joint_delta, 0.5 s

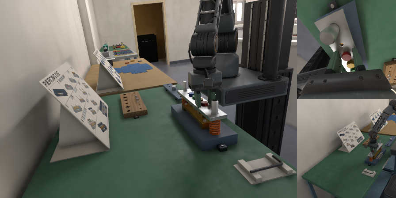R joints -50 24 117 -1 39 151, 316 308 118, 0 -1 -100, 99 -17 0, 33. Torso joints 569. Base. Camera 592 870 371, -14 -93 -34, -98 19 -11

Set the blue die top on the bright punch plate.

R508445507501547492498 B500500500
